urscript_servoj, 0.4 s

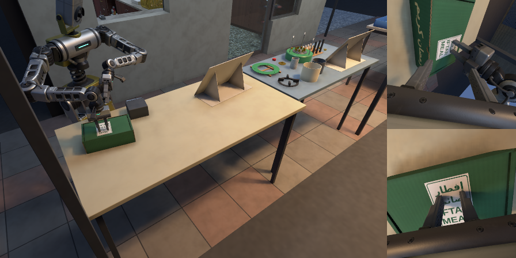R joints 72 53 -78 88 -102 86 73, 490 -309 97, 2 -2 -100, -64 -77 0, 31. L joints 68 10 -81 106 -141 55 142, 413 -179 192, 39 -70 -59, 48 -40 79, 70. Torso joints 469. Base. Camera 1387 -950 881, -37 69 -62, 88 47 -1
servoj([1.2490, 0.9284, -1.3600, 1.5310, -1.7875, 1.5051, 1.2813]) # right
rq_move(184) # right
servoj([1.1828, 0.1682, -1.4222, 1.8417, -2.4643, 0.9596, 2.4794]) # left
rq_move(94) # left
set_torso([0.469])
set_base([0.000, 0.000, 0.0000])

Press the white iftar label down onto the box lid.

servoj([1.2542, 0.9472, -1.3562, 1.6030, -1.7789, 1.5269, 1.3330]) # right
servoj([1.2518, 0.3185, -1.3869, 1.8937, -2.3067, 0.9132, 2.3856]) # left
set_base([0.000, 0.000, -0.0001])
